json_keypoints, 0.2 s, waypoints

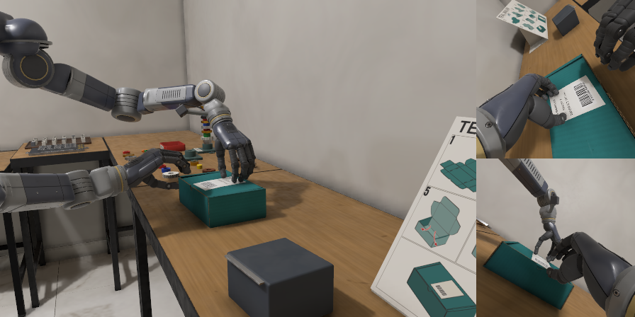R 479 148 865, 63 57 -53, 39 36 85, 26, tips 15 26 125, 21 67 125, 4 67 125, -13 68 122, -28 70 109. L 591 238 848, 1 -2 -100, -66 75 -2, 47, tips 16 -16 124, 21 -76 125, 4 -80 125, -13 -77 122, -28 -79 110. Base. Camera 768 -769 1095, -15 97 -20, 99 15 -3
{"right": {"points": [403.7, 80.4, 928.8, 470.2, 140.1, 845.5, 488.3, 156.6, 884.5], "thumb": [15.2, 26.0, 124.7], "index": [20.9, 67.1, 125.3], "middle": [4.1, 67.1, 125.3], "ring": [-12.7, 68.3, 122.0], "little": [-27.7, 70.3, 109.3]}, "left": {"points": [590.3, 240.1, 967.8, 569.4, 262.7, 847.1, 613.3, 212.6, 848.5], "thumb": [15.8, -16.5, 124.2], "index": [21.2, -76.0, 125.0], "middle": [4.1, -80.2, 125.4], "ring": [-12.7, -77.4, 121.6], "little": [-27.5, -78.6, 109.6]}, "base": [0.0, 0.0, 0.000]}

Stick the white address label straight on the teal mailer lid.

{"right": {"points": [403.0, 80.8, 929.2, 469.9, 139.8, 845.7, 488.3, 156.4, 885.1], "thumb": [15.1, 25.0, 124.4], "index": [20.6, 66.8, 125.0], "middle": [4.2, 66.0, 124.8], "ring": [-12.8, 68.2, 122.0], "little": [-27.6, 71.1, 109.3]}, "left": {"points": [591.9, 240.6, 961.4, 574.8, 260.8, 841.1, 608.2, 216.7, 841.7], "thumb": [15.8, -24.5, 123.2], "index": [21.2, -71.9, 125.0], "middle": [3.7, -77.2, 124.8], "little": [-27.5, -78.8, 109.6]}, "base": [0.1, -0.1, 0.000]}
